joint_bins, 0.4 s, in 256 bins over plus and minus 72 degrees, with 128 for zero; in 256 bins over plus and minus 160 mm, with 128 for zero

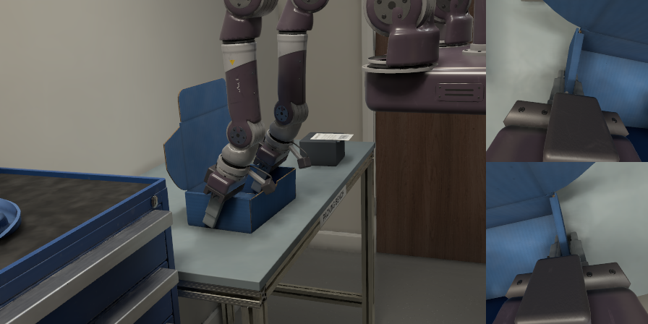R joints -27 62 31 84 42 -26 -15, 473 -49 807, 47 -9 -88, -3 -100 8, 17. L joints 1 55 43 83 0 -27 0, 468 194 803, 43 0 -90, 1 -100 0, 13. Torso joints 818. Base. Camera -207 1253 1266, 47 -84 -26, -88 -47 -6

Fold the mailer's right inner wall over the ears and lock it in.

128 132 128 125 128 128 128 38 128 128 128 128 128 128 128 18 128 128 128 128
